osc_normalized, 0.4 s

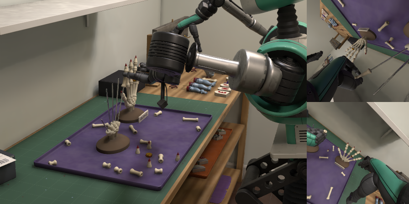R 461 -301 299, 0 0 -100, 100 0 0, 96, tips 15 -12 123, 21 106 124, 4 106 125, -13 107 122, -28 104 102. L 598 -59 232, 100 0 1, -1 93 37, 0, tips 15 -36 124, 16 -57 125, 7 -45 62, -10 -43 56, -22 -42 51. Base. Camera -6 1385 644, 31 -90 -31, -94 -34 3

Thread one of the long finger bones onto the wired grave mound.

[0.000, 0.000, 0.000, 0.000, 0.000, 0.000, -1.00, 0.000, 0.000, 0.000, 0.000, 0.000, 0.000, 0.000, 0.000, 0.000, 0.000, 0.000, 0.000, 0.000, 0.000, 0.000, -0.002, 0.011, -0.036, 0.000, 0.000, 0.000, 0.99, 0.000, 0.000, 0.000, 0.000, 0.000, 0.000, 0.000, 0.000, 0.000, 0.000, 0.000, 0.000, 0.000, 0.000, 0.000, 0.000, 0.000, 0.000]
